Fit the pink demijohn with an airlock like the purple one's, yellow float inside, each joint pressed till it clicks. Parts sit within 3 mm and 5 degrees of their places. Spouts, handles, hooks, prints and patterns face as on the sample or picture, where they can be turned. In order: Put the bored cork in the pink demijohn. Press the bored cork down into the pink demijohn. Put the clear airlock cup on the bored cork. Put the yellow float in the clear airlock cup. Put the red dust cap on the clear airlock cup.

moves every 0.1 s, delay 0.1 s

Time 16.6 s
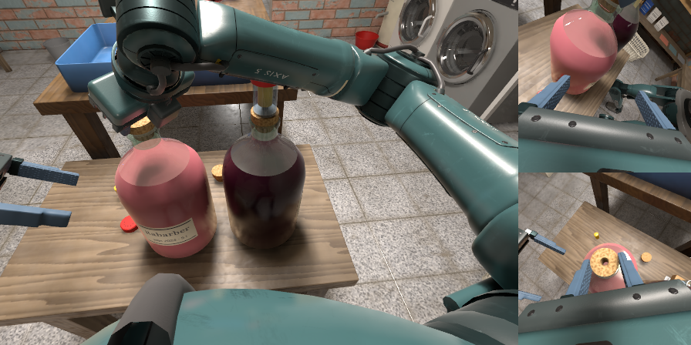C547 R452558334452576545563495577045e544545331 L429576309578559523547470417110e378578230

R500513500
R500516500
R500518500
R501520500
R501522500
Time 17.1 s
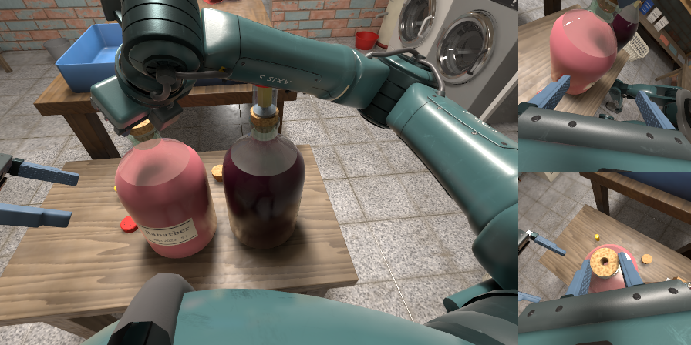C547 R451559334450574546563495577045e545546331 L429576310577559523547471417110e378579230

R499500501500500499500
hold
R499500501
hold
hold
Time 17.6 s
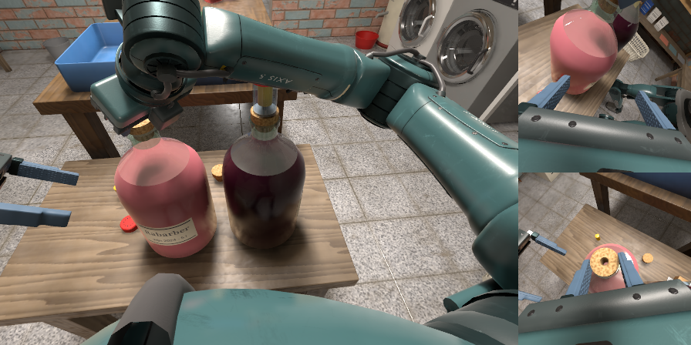C547 R452559334450574545564496577045e545546331 L429576309578559523547470417110e378578230

hold
R499499501
R499498501
hold
R499497501
hold
hold
R500500500500500500500
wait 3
R500500500500500500515
hold
hold
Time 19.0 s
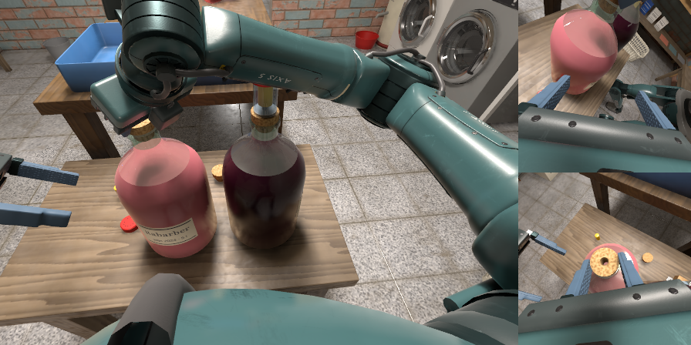C547 R452559334451574545564496577048e545546330 L429576309578559523547470417110e378578230

hold
R500497500501500500500 L498502501500499501460
R501490500 L493505504499497502460
R504481501501499500500 L487510508498493503460
R511472505500497499500 L480516513497489505460
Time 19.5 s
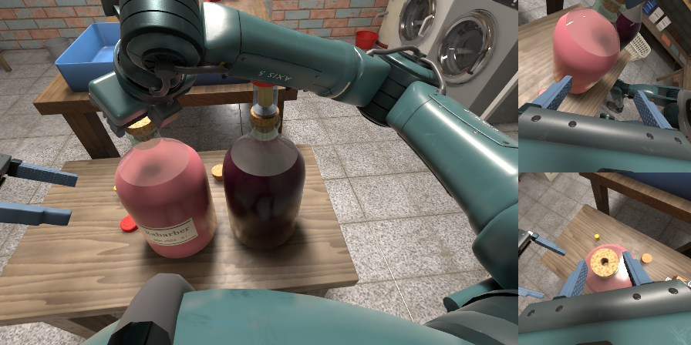C547 R452556334451574546564495577060e545544331 L427578311576561525550470419095e378578229

R521467510500495498500 L475521517495486507460
R529467517499492497500 L474523519495485508466
R534471523499491496503 L475523520496484508500
R536471525499490496500 L477524521496484509500
R536471525499490496500 L478524522495485509500
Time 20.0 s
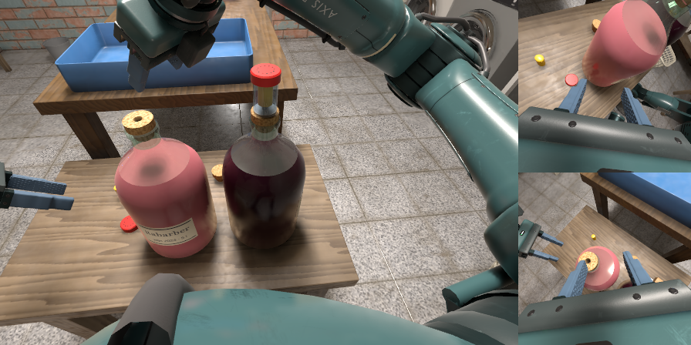C547 R464541340449577539555493583063e556538331 L415588319561571536571472436055e377577229

R536473525499490496500 L481524523495485508500
R537475526499490496500 L484525524496484508500
R539480527499490496500 L487525526496484508500
R540489528499490496500 L490525526495485508500
R541503528499490496500 L493525527495485508500
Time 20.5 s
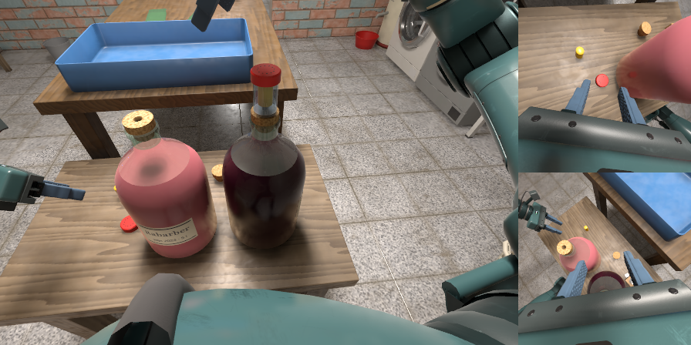C547 R485526354448581528537492593063e569532329 L405602332537582544590480462048e379578235

R539518526499490496500 L496524527496485508500
R533532522499490496500 L499523527496485508500
R526542516499490496500 L501523527496485508500
R520548512499490496500 L504522527496484508500
R517550509499491496500 L506519524496486507500
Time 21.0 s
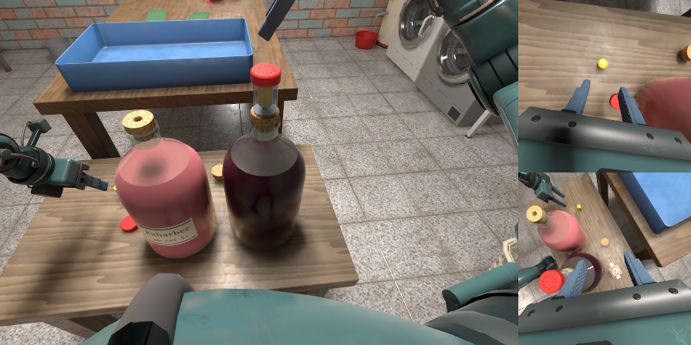C547 R504538366450585516518492598063e580539326 L404615347512590543599491490048e387581250

R515551508499490495500 L506514518497490506500
R514552507499490496500 L504509511498493504500
R514550507499490496500
R515551507499490496500 L500501501
R515552508499490496500
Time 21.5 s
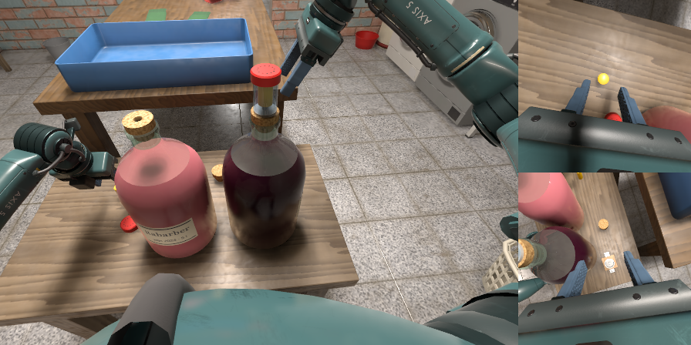C547 R512565371455589505498494600063e586550322 L406621355497592539600500508048e394581260

R514551508499490496500
R512551506499490496500
R508550504499491496500
R505549502499491496500
R501542500499492497500
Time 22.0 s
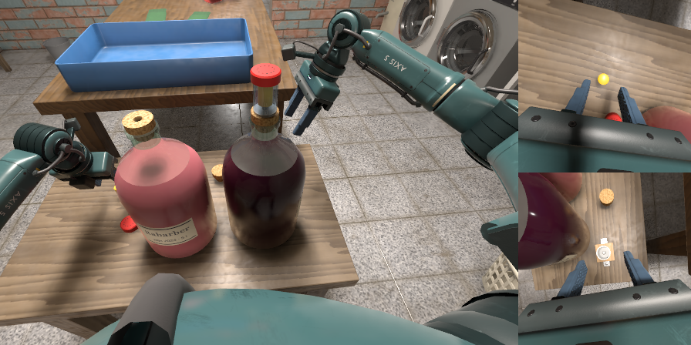C547 R519594375462592495479497598063e586558320 L406621356497592539600500507048e394581260

R500529499500494498500
R499516500500497499500
R499507500500499499500
hold
hold
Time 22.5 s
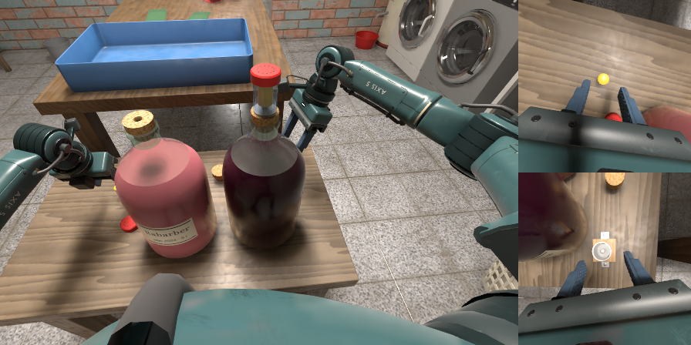C547 R519608375466593490470499595063e583563320 L406621355497592539600500507048e394581260

hold
R499504499500500500495
R497509498
R494517496
R492522496499501500500
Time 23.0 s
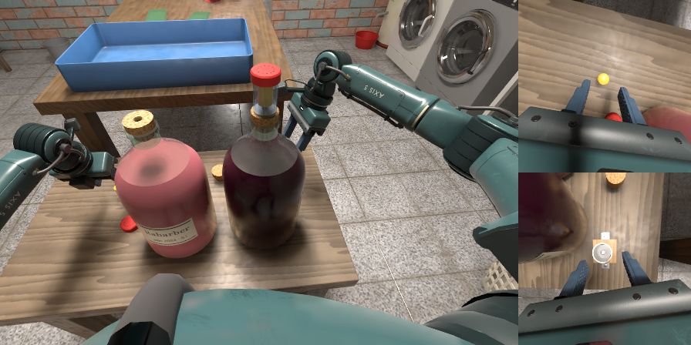C547 R518611375466594490470499595058e582563320 L406621355497592539600500507048e394581260

R492522496
R494518496
R497513497
R498507499500500501460
R498504500500500501460
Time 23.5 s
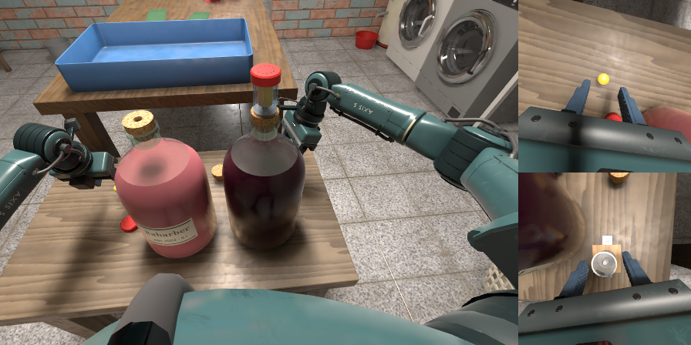C547 R515620373466593490471500596058e580568319 L406621355497592539600500507048e394581260

R499502500500500500460
R500500499500500500460
R500500499500500500461
R500500500
hold
hold
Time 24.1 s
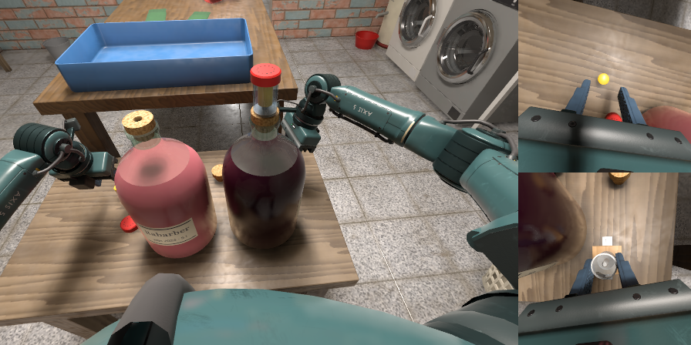C547 R515621373465593490471500596036e580568319 L406621355497592539600500507048e394581260

hold
R500493500
R500485500
R500478501
R500471501
R500461501
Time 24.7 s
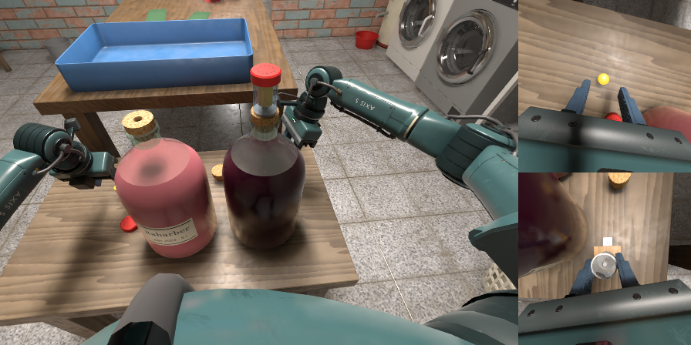C547 R515615373465593490471499596036e581566320 L406621355497592539600500507048e394581260

R499452500
R498448499
R498446499
R497446499499502500500
R495445498499505500500
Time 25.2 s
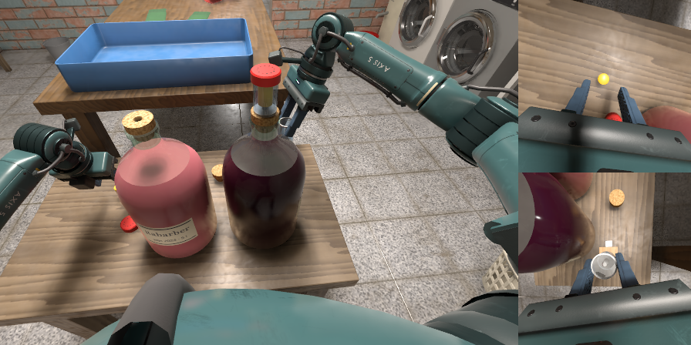C547 R514590372465593490471499596036e581556323 L406621356497592539600500507048e394581260

R494447497500510499500
R493446497500514499500
R492448496500514500500
R489448494500514500500e494473504
R484451489500515500500e493470504 Le499499500
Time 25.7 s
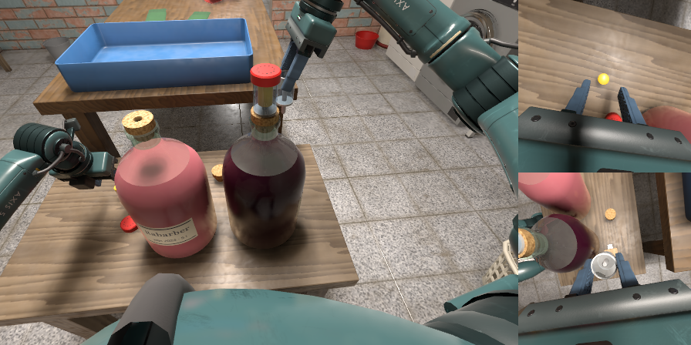C547 R511560370464593496490500599036e578544326 L406621355497592539600500507048e394581260

R478455483500515500500e492468502 Le502503500
R471464477500515500500e489472502
R466471473500515500500e484479503
R463481470500515500500
R461487468500515500500
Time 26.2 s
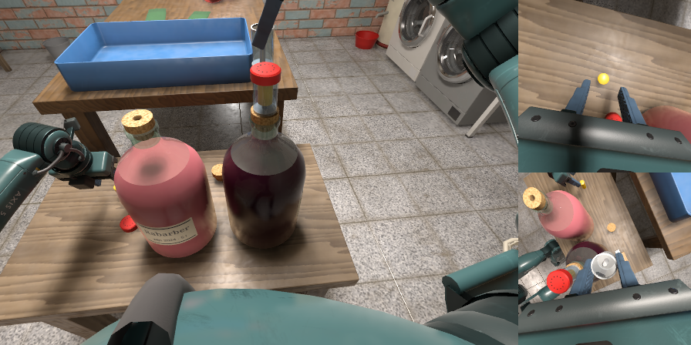C547 R498538360465593507518500598036e572529328 L406621355497592539600500507048e395582260

R460493466499515500500
R459497465499515500500
R460499466500515500500
R460499466500515501500
R461500467500514501500
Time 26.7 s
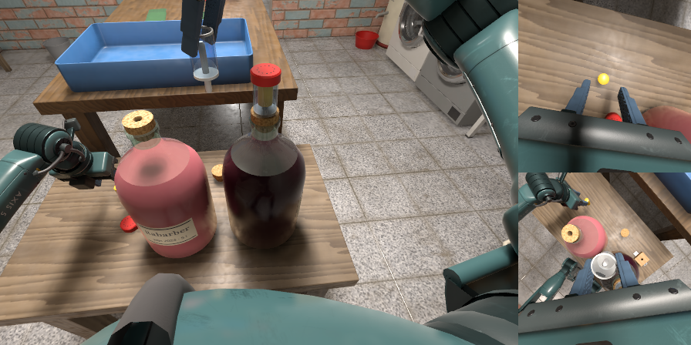C547 R476534342469594516545500589036e557523330 L406621355497592539600500507048e395582260

R465500471500513500500e469479494
R474500478500510500500e478479493
R485500486499506500500
R493500494
hold
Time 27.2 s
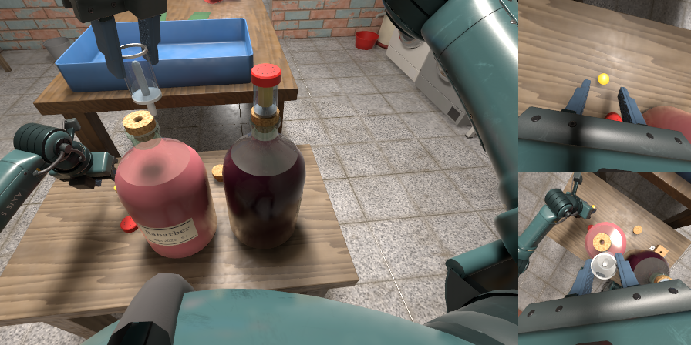C547 R460534328472594522562500578036e543514327 L406621356497592539600500507048e395582260

R500500500
hold
R499500501
R495500504
R490501508
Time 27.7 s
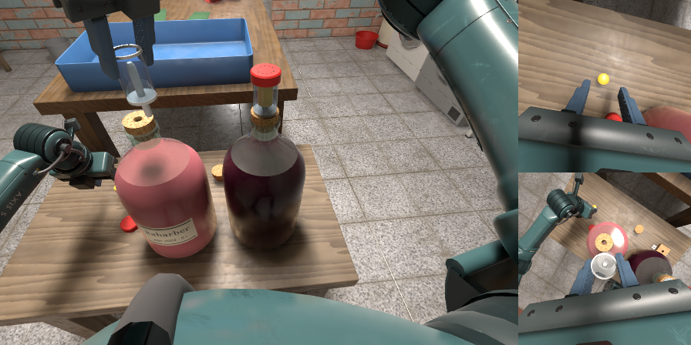C547 R458534328473594522562500578036e541514327 L406621355497592539600500507048e395582260

R484504512
R481508514
R486512510
R494515505501500501500
R499514501
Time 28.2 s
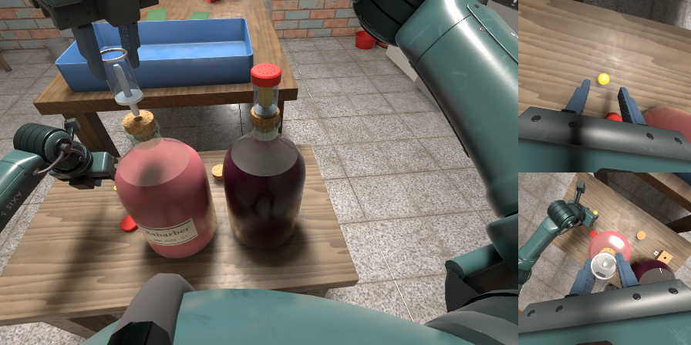C547 R451539334473594522562500578036e536516326 L406622355497592539600500507048e395582260

R500512500
R500510500
R500509500
hold
R500502500
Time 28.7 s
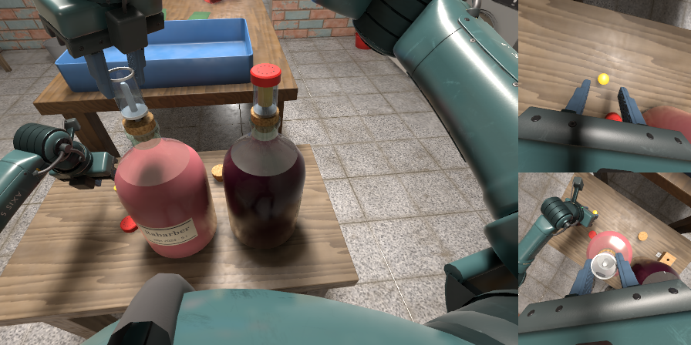C547 R451545334472593522562500578036e537519328 L406621355497592539600500507048e395582260

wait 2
R500501500
R500504500
R500506500
R501506500
R501505500
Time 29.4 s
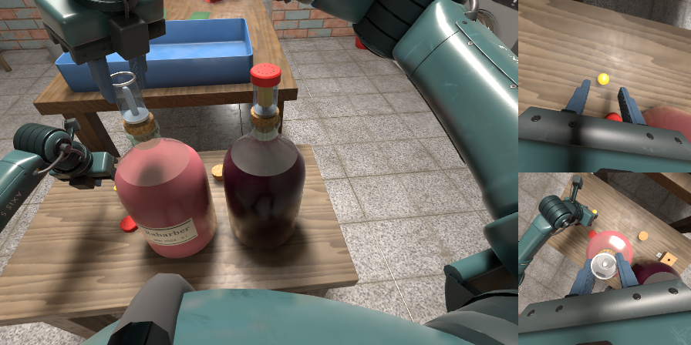C547 R451546334472593522562500578036e537520328 L406621355497592539600500507048e395582260

R500506500
R500508500
R500511500
R500513500
R500516500
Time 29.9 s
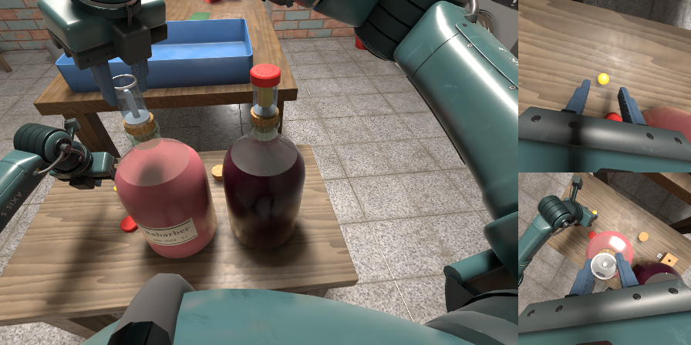C547 R451547334471593523563500578036e538521328 L406621356497592539600500507048e395582260

R500517500
R500501501500500500500
R500501501499500499500
hold
hold
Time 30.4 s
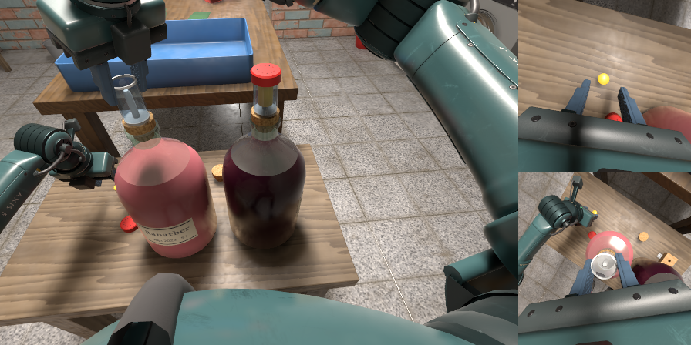C547 R451547334471593523562500578036e538520328 L406622355497592539600500507048e395582260

hold
hold
R500500501499500499500
R500499501
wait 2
L499507503500500500496
L499513505
L499520508
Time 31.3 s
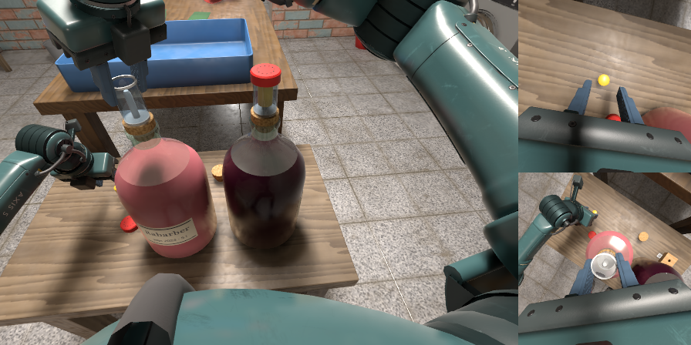C547 R451547334471593523562500578036e538521328 L406623356497592539600500507044e395582260

L498522509
L499517507
R500498501499500499516 L499509504500500500476
L500504502
L500502501
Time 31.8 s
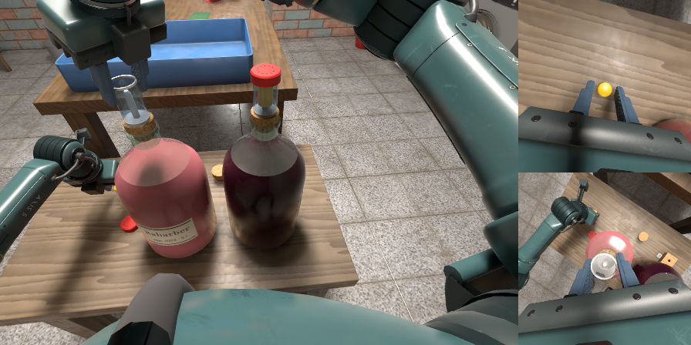C547 R451547334472593523563500578043e538521328 L405631360497592539600500507030e399583262

R500500499 L500501501
hold
L500501500
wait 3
R501494499 L500494500
R501487499 L500486500
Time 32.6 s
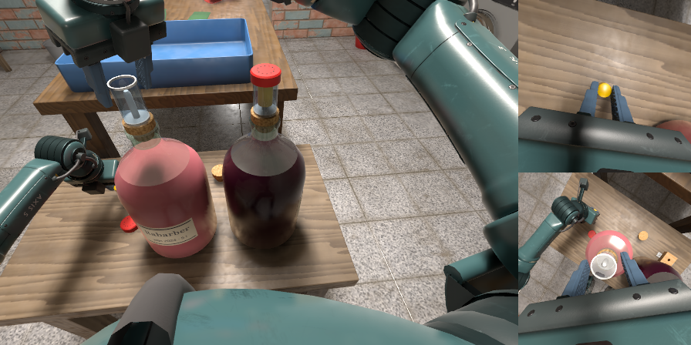C547 R451546334472593522562500578052e537520328 L405632360497592539600500507022e399583263

R504475499 L500471500
R508467498 L501459500
R518465497500499500500 L501451500
R529471496500498500520 L502449499
R540483496500496500500 L503448499499501500500
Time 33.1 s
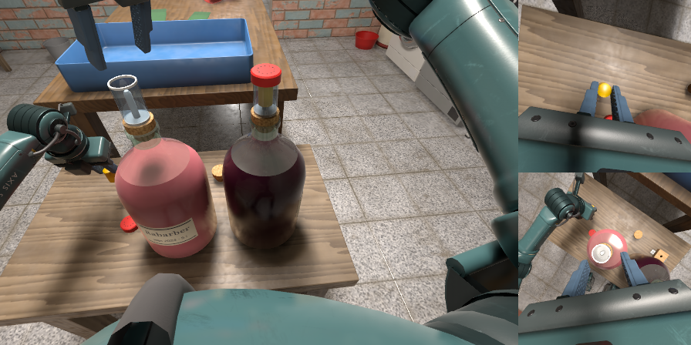C547 R457531332472593522562500579052e539513326 L405612360497592539600500507022e396578264

R546495496500494500500e544501503 L503448499499502500500
R548503496499494499500e550501500 L504448498500502500500e498482510
R548505495499494499500e550504497 L504449497500502500500
R548506495500494500500e547511496 L505449498500502500500
R548506496500494500500 L505448498500502500500
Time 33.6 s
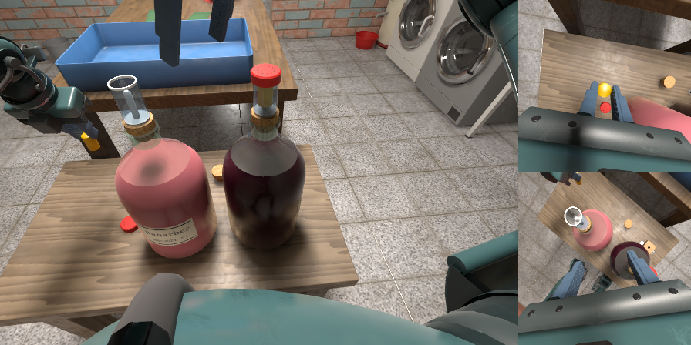C547 R483530330470593519553500585072e563513327 L407583358498592539600500504022e393567269

R548506496499494499500 L505449498500502500500
R547505496499494499500 L505449497500502500500
R545505496500494500500 L506448496500502500500e496461508
R539504497500495500500 L508449495499502500500e493453504
R528503498499496499500 L512451491499502500500e492451499
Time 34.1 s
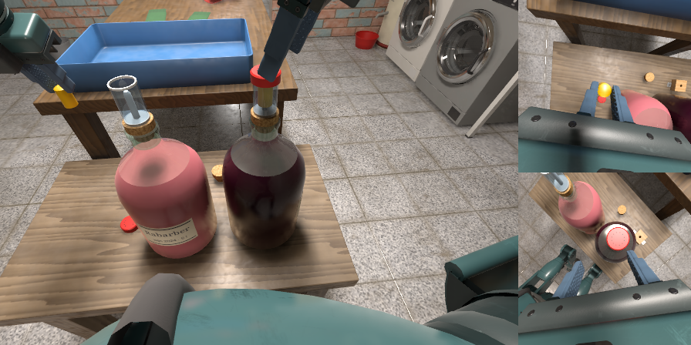C547 R508533328467593516543500590072e587522321 L411555356500592539600500500022e393551275

R517502499 L518455487500502499500e495457497
R508501499500499500500 L524460483500502499500e495461493
L531466479500502500500e498463494
R500500500 L537473475500502500500e498466492
L539482472e498469490
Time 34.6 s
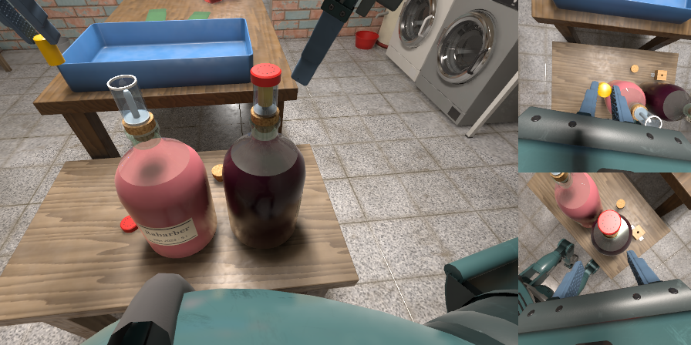C547 R514534327467593514540500592072e595525317 L424533347501592539600500496022e390527273

L540490471500502500500e498472489
L542495470e501476492
L540498471499502499500e504485498
L537500474499502499500
L527500481
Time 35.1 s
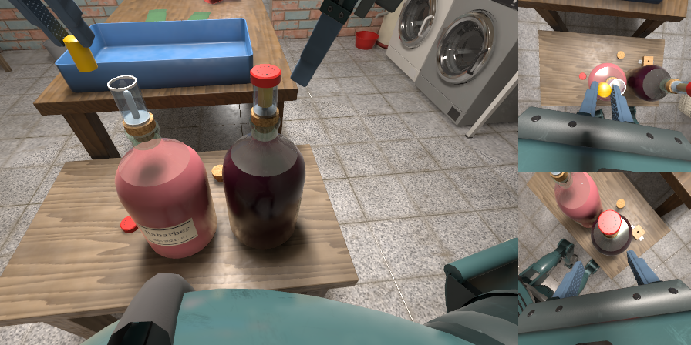C547 R514534327467593514540500592072e595525317 L445529331502592539600500493022e390514269

L517500488500501500500
L507500495
L502500499
hold
hold
L501500505
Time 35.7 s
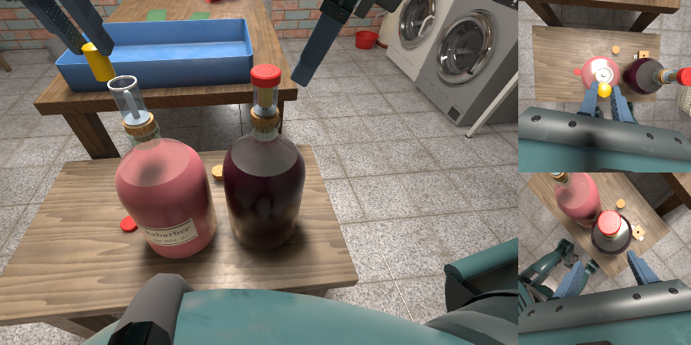C547 R514534327467593514540500592072e595525317 L452529327503592539600500492022e392512270

L501501510
L501505514
L501510515
L501513510
L500515504
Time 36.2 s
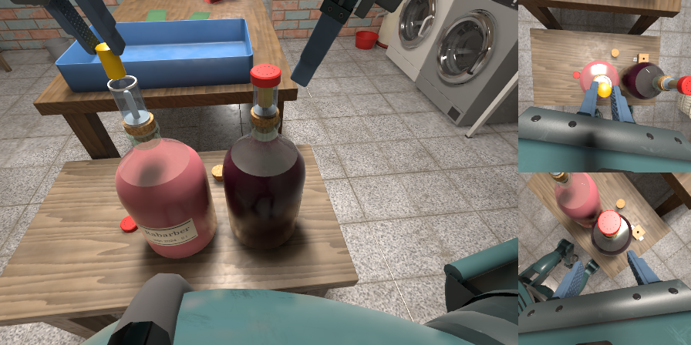C547 R514534327467593514540500592072e595525317 L452532333503592539600500493022e394513273

L500515501
L500515500
L500513500
L500510499
L500506499
